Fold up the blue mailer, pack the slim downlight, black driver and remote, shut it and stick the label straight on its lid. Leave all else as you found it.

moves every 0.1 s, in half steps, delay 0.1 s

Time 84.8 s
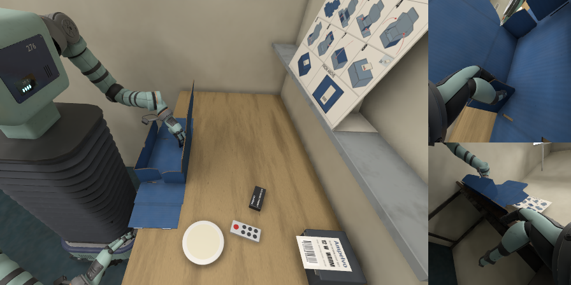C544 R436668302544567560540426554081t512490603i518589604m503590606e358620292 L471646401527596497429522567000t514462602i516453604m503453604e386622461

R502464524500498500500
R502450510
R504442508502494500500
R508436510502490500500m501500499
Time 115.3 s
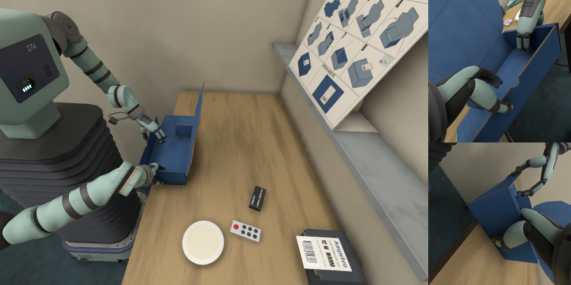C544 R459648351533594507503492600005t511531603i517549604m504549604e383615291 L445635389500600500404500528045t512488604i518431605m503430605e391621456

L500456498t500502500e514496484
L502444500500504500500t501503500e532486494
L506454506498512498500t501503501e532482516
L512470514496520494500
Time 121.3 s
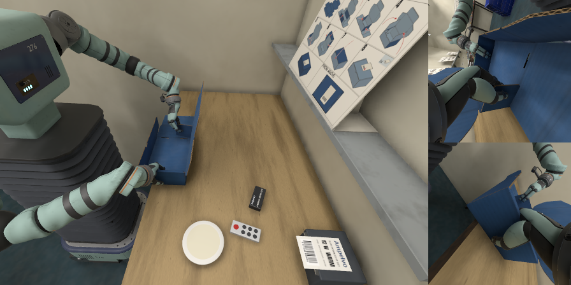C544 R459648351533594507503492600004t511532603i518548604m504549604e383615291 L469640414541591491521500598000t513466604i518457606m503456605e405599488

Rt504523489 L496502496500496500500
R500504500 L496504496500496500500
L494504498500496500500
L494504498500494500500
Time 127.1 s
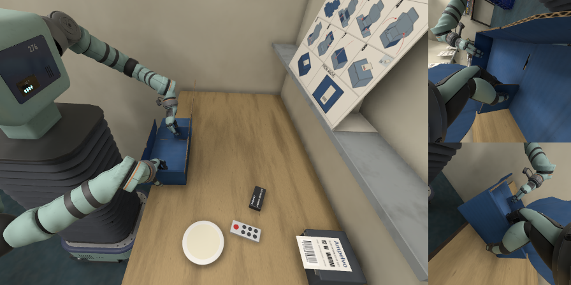C544 R460640350526596508500492600038t513514605i518564605m503565606e388611288 L466643413542591494514500599002t513469605i517454606m505455605e401602488

R504434508500496532500i500501500e566450496 Lt500508499i500490499m500492500
R504440514498498530500t500498500i500502500m500502500e560456504 Lt500512499i500487499m500488500
R502464536494504522500t500498500i500502500m500502500 Lt500510500m499489501
R498488560490508512500t500498500i500502500 L498494500t499501500i500499500m499498500
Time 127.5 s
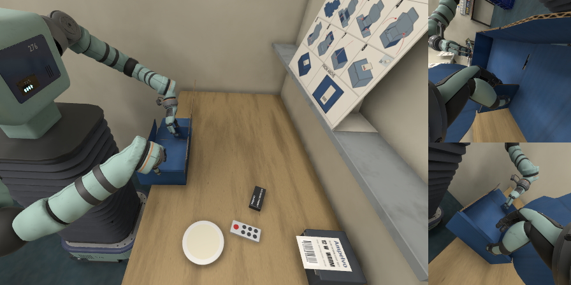C544 R460627353503600506501494600040t512513605i518566605m503566606e402600286 L466643413542591494514500599020t513477604i517444605m505445605e401602488

R498502572486508504500t500497500i500503500m500503500 L498466502t499503500i500497500m499497500
R498512572486508500500m500502500 L498440502
R498528554490506500500t500497500i500503500m500502500 L496432500498498502500t500506500i500494500m500494500
R496546532494504500500 L494438500496494502500t500502500i500498500m500497500
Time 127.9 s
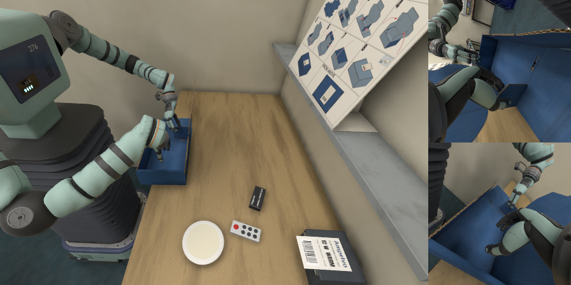C544 R460629367499600496507504600046t512510605i518569605m503569606e410599295 L466635413542591494514500599027t512480604i517441605m504441605e403599490

R496562514i500501500 L486458504492488506500t500505500i500496500m500495500
R498570502e476536524 L476478508486480510500t500503500m500497500
R498560500500500498500e476530522 L472490510482476512500t500505500i500496500m500496500
R496548500 L470496512480474512500t500502500m500498500e454520514
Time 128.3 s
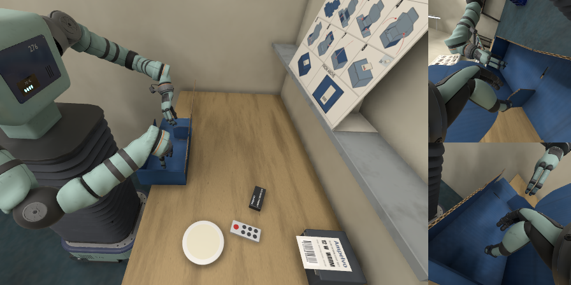C544 R460644370498600495508506600048t512509605i518570605m503569606e408604301 L463627415537592491501509600037t512485604i517436605m504436605e401595495

R498538500 L470498514480472512500t500503500i500497500m500497500
R498528500 L470500512480472514500
R498518496 L470500512480472514500t500503500i500497500m500497500
Rm500503501 L472500512480472512500
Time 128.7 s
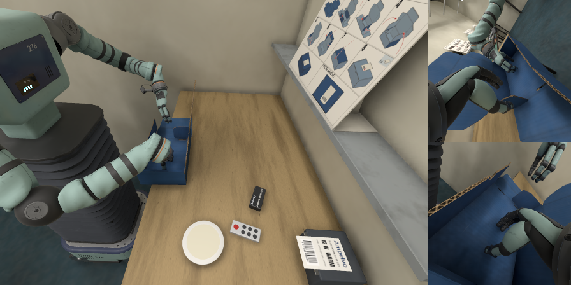C544 R460650371500600496508504600047t512509605i518569605m503567605e405608303 L456627418531594484478523595043t512488604i517433605m504433605e391599498

Rm500504501 L474500512480472512500t501503500i500497500m500497500
Ri500502501 L472500512482472514500m500498500
Rm500505501 L470498514482472514500t500503500i500497500m500497500
L468498514480474512500
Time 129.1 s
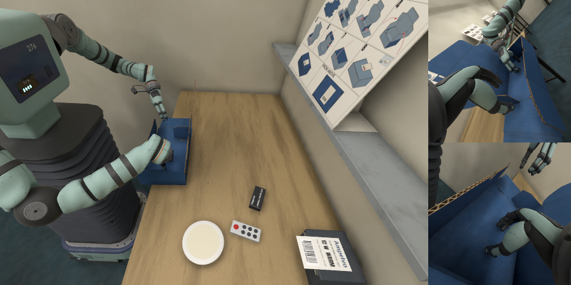C544 R460650371500600497508503600047t512509605i518569605m503567604e405608304 L449627420525594476456533583048t513491604i517430605m504430605e379602500

Rm500506501 L454502518482482506500t500504500i500497500m500497500e420510502
L438506524486490500500t500502500e406498510
L422508528488498496500t500505500i500496500m500496500e398476522
Ri500502502m500505502 L414512530490502494500t500502500i500498500m500498500e396456526
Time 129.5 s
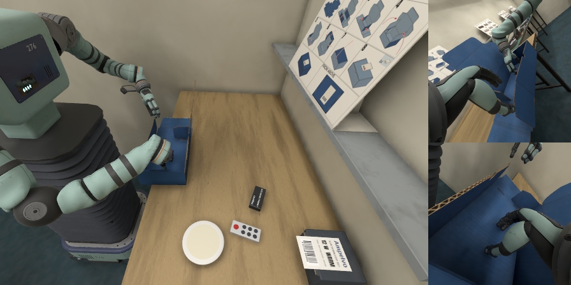C544 R460650371500600497508503600048t512509605i518569605m503569605e405608303 L437628425525591467445542572054t513494604i517427605m504427605e361604502

Rm500505502 L420524526490498494500t500505500i500495500m500495500
Ri500503501 L432540518492492494500t500502500i500498500m500498500
Rm500504501 L454564508496484496500t500505500i500495500m500495500
Ri500504500 L474580500498474498500t500502500i500499500m500499500
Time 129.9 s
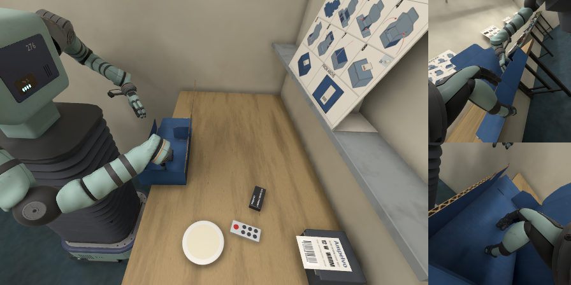C544 R460649371500600497508503600048t512509605i518569606m503571606e405608304 L420635430531587462444549567063t513498604i517423605m504423605e339595505

L490578492498470500500t500504500i500497500m500497500e430554412
Ri500504500 L504566490500470500500m500498500e442558400
L524544494502476500500e474548422
Ri500504500m500503501 L538524498502486502500e504540448
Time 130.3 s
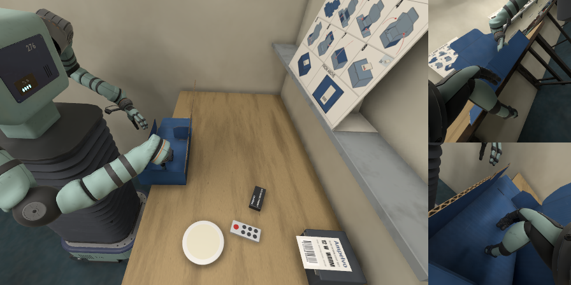C544 R460649371500600497508503600049t512509605i517569606m503571605e405608303 L419651429540586469432551552070t512502604i518420605m503420605e325605488

L548510502500494502500e522534468
Rm500502501 L554504504500496500500e534530480
Ri500504500 L552498500502496502500e532530472
Rm500502501 L548494496502494504500e526532458
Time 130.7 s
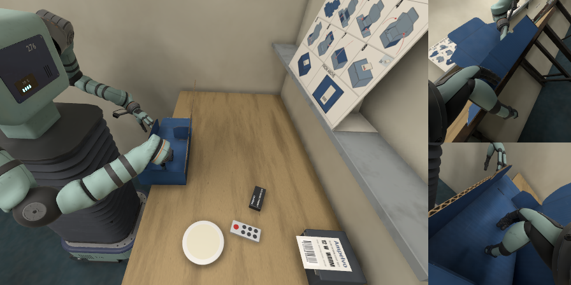C544 R460650371500600497508503600049t512509605i518569606m503571605e405608303 L430654429541587471429550549070t512502604i518420605m504420605e330613481

Rm500502501 L544492492504490506500
L538490484506488510500m499498500
Ri501505500m500501501 L530486478508484516500e514532412
L522480474512478520500i500498500m500498500e516528406
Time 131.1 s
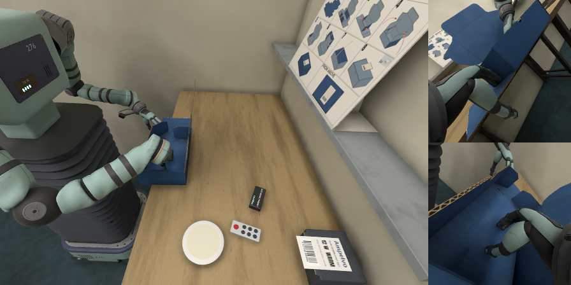C544 R460650371500600497508503600049t512509605i517569605m503571605e405608303 L438653427537590477422544545070t512502604i517421605m503419605e335620468

L516478470512474522500e522522412
Rm500501501 L514478466510472524500i501496500e530518422
L512476460510472524500m500501500e536512428
Ri500505500 L508476458508476522500e538508444
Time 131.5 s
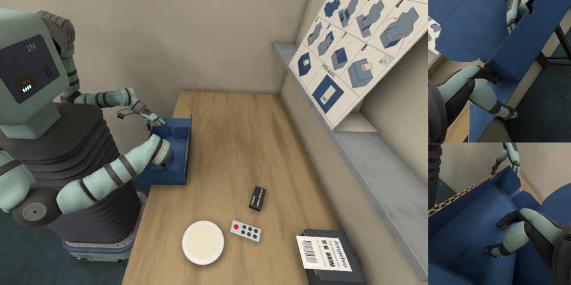C544 R460650371500600497508503600049t512509605i518569605m504571605e405608303 L441649420524597491408526531071t512502604i517419606m503418605e339625450

L504484472504486514500e536508502
Ri500505500m500500502 Le534506564
Ri500505500m500499502 Li500499499e536500590
L502498502500500500500e542494592
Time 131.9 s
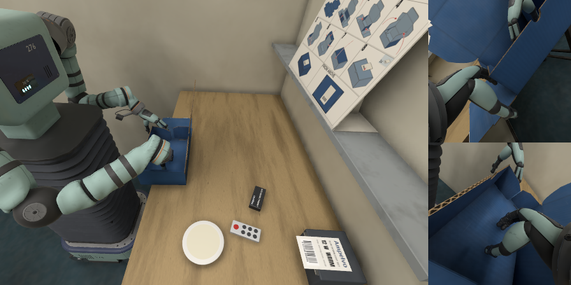C544 R460650371500600497508503600049t512509605i518570605m504571605e405608303 L442646416516599496404517522072t512502604i518418606m503419605e347627449

Rm500499502 L502498500e546488588
L502496492500498504500t500499500i500502500m500501500e544490554
L502490476502488512500e536506486
L502486462502478518500t500497500i500505500m500503500e534516438
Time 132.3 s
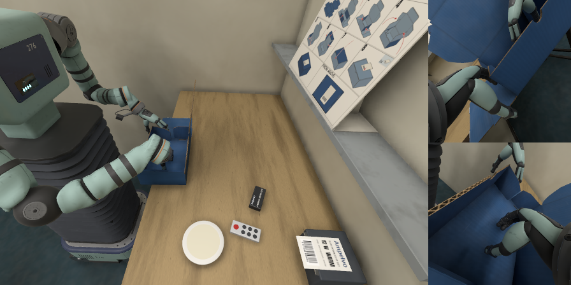C544 R460650371500600497508503600049t512509605i518569605m504570605e405608303 L442646415515599497403515520071t513502604i517419605m503419605e356625466

Ri500506501 L502484456502476518500t500494501i500504501m500502500e534514428
L502484460502480516500t500487501i500508501m500504500e532508434
L502486470502486512500t501478499i500514500m500507499e524504448
L500490478502490508500i500512500e518502466
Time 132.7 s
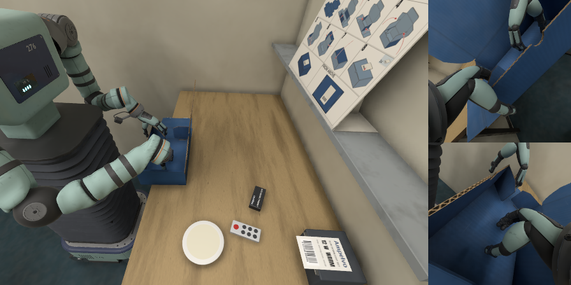C544 R460650371500600497508503600049t512509605i518570606m504571605e405608303 L442643406503600499400503504057t513493605i517426606m503423605e364628453

L500494488t501482497i500511499m500506499e514500488
Ri500505500m499498502 L500496494t499509500i501498500m500504501e512498506
L500496496500504500500t499513501e512498512
L500496496i501494500e510498510
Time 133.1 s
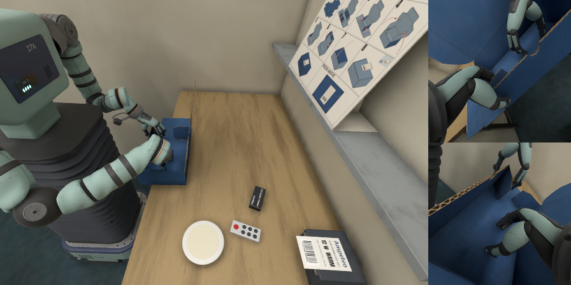C544 R460649371500600497508503600049t512509605i518570606m504571605e405608303 L441642404500600500400500501037t513481604i517433606m503430605e367628449

Li501496499
Rm500499501
Ri501505499 Li500499500
Li500501500
